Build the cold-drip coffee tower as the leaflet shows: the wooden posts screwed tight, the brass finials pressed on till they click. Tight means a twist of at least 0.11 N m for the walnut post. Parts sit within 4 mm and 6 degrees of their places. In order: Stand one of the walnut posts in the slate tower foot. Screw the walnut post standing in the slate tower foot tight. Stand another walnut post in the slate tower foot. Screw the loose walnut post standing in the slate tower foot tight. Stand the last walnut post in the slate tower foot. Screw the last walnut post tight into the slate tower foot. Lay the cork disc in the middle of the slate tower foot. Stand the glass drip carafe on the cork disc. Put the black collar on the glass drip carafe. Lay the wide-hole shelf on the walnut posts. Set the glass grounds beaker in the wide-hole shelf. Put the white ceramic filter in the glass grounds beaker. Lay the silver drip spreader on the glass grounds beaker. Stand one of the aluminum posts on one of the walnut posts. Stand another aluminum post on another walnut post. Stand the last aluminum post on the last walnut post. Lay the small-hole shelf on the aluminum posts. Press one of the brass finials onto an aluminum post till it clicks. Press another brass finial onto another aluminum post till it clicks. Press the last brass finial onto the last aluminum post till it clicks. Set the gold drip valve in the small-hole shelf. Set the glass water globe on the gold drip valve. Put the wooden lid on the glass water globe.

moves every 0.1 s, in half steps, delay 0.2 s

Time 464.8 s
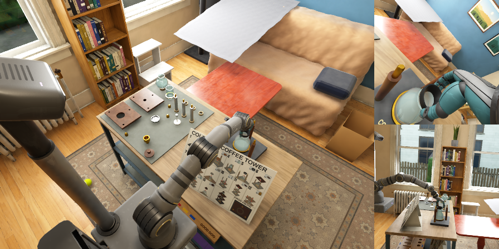C549 R573726436501600500571499571050t513504605i517567605m503567606e510658355

R502516500
R502516500
R500516500
R500516500
R500514498
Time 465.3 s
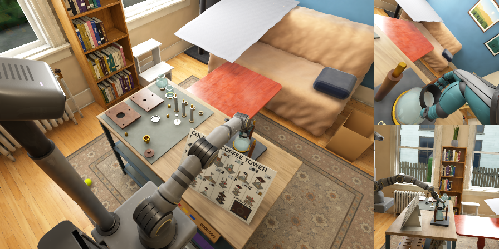C549 R573729436500600500571500571050t513504605i517567605m503567606e510660356

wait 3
Rt500504500i500498500m500499500
Rt500499500i500499500m500499500
Ri500501500m500501500
Rt500498500i500502500m500502500
Rt500498500i500503500m500503500
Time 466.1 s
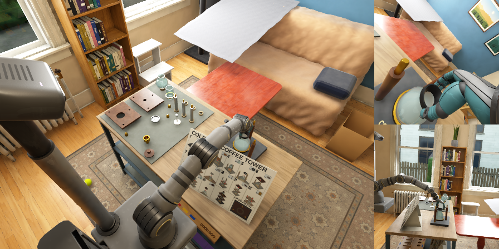C549 R573731436501600500571499571052t513503605i517568605m503567606e511660356

Rt500497500i500503500m500503500
Rt500492500i500511500m500512500
Rt500488499i500513501m500516500
Rt500492499
Rt500498499i500506499m501507499
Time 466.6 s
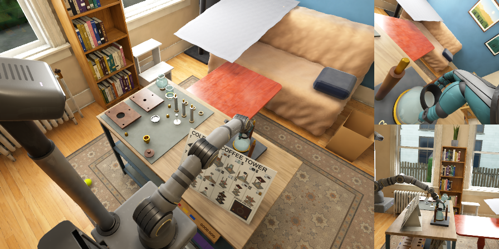C549 R573731436500600500571500571072t513495605i517579606m503579606e511660356

Rt500502500
hold
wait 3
R500500500
R500492500m500502500
R500476500
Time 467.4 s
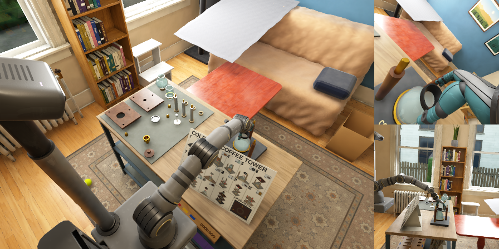C549 R573731436500600500571499571077t513494604i517582606m503585605e511660356

R498458500
R496446502
R478442507e489466489
R447446517
R415454526m500499500
